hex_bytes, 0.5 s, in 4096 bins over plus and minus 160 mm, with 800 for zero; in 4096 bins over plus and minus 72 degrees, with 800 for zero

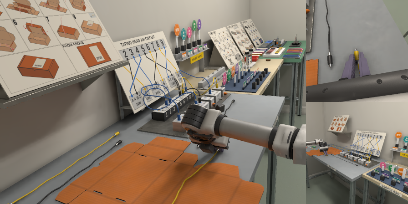R 172 442 846, 37 71 60, 85 0 -53, 11. Base. Camera 458, -3 30 95, 100 9 0

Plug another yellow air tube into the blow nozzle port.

9FA85361B7DD7FF83DFF4800800800
